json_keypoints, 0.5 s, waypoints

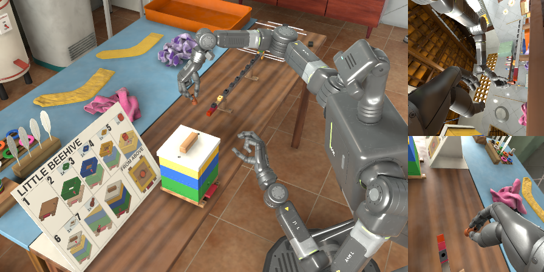R 524 -446 114, -22 15 -97, 96 22 -18, 5, tips 15 36 125, 24 56 126, 7 57 125, -9 40 60, -21 39 54. L 382 -168 102, 77 -64 0, 49 59 -65, 34, tips 15 -22 124, 24 -71 126, 7 -71 126, -10 -40 66, -22 -39 60. Base. Camera 586 841 1050, -6 -74 -67, -100 8 0
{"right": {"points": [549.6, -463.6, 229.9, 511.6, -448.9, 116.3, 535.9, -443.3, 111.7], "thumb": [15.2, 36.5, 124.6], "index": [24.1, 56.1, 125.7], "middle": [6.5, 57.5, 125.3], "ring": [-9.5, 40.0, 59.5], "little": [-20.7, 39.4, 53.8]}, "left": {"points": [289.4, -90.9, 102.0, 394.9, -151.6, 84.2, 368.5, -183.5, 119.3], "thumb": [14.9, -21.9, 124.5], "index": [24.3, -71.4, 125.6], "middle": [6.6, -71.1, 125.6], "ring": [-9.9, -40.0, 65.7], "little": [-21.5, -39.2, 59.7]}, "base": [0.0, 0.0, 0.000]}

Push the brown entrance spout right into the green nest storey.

{"right": {"points": [558.6, -425.8, 239.2, 490.1, -386.3, 148.4, 507.4, -381.4, 139.7], "thumb": [15.7, 46.7, 121.0], "index": [22.9, 51.3, 124.0], "middle": [6.1, 52.5, 123.1], "ring": [-9.5, 40.6, 57.7], "little": [-21.0, 41.0, 51.2]}, "left": {"points": [289.6, -90.1, 101.9, 395.4, -150.5, 83.8, 368.5, -183.0, 119.6], "thumb": [16.1, -21.3, 124.5], "index": [24.3, -72.2, 125.9], "middle": [6.6, -71.8, 125.2], "ring": [-9.9, -40.0, 65.8], "little": [-20.8, -39.6, 59.3]}, "base": [-0.1, -0.1, 0.000]}
